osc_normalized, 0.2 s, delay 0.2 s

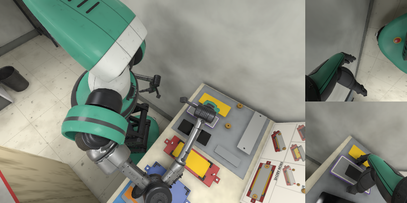R 461 15 882, 1 0 -100, 53 85 1, 82, tips 15 -1 124, 24 95 125, 6 95 125, -10 40 66, -21 39 60. L 96 308 605, -80 -2 -60, -51 -51 69, 96, tips 15 12 123, 21 -106 124, 4 -106 125, -13 -107 122, -28 -104 102. Base. Camera 275 -340 1574, -10 50 -86, 99 13 -4

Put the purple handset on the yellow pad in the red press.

[0.001, -0.001, -0.002, 0.000, 0.000, 0.000, -0.38, 0.000, -0.001, 0.000, 0.000, -0.034, 0.000, 0.000, -0.014, 0.000, 0.000, 0.000, 0.000, 0.000, 0.000, 0.000, 0.000, 0.000, 0.000, 0.000, 0.000, 0.000, -1.00, 0.000, 0.000, 0.000, 0.000, 0.000, 0.000, 0.000, 0.000, 0.000, 0.000, 0.000, 0.000, 0.000, 0.000, 0.000, 0.000, 0.000, 0.000]
